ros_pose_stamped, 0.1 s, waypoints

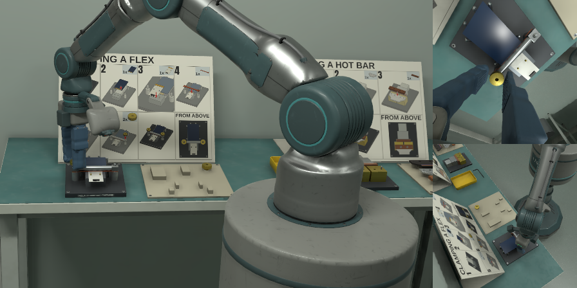R 580 387 61, -8 -3 -100, -93 -37 9, 32. Camera -1053 498 727, 90 -25 -34, -24 -97 7
pose: {position: {x: 0.5798, y: 0.3866, z: 0.0612}, orientation: {x: 0.827, y: -0.561, z: -0.027, w: 0.033}}
gripper: {position: 0.0320}

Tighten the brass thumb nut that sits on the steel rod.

pose: {position: {x: 0.5871, y: 0.3791, z: 0.0618}, orientation: {x: 0.973, y: -0.227, z: -0.011, w: 0.043}}
